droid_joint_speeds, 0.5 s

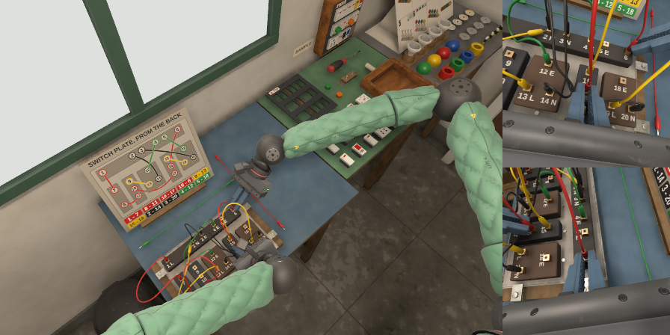R joints 98 42 -110 105 -52 40 -55, 752 -26 66, -6 71 -71, 100 9 1, 7. L joints 108 31 -122 135 -140 80 117, 643 52 66, 72 2 -70, 2 -100 0, 7. Torso joints 581. Base. Camera 394 245 1028, 38 -35 -86, -66 -75 2

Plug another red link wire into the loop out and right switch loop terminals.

[0.00, 0.00, 0.00, -0.01, 0.00, 0.00, 0.00, 1.00, -0.02, 0.00, 0.00, -0.01, -0.01, 0.00, 0.00, 1.00, -0.001, 0.000, 0.000, 0.000]
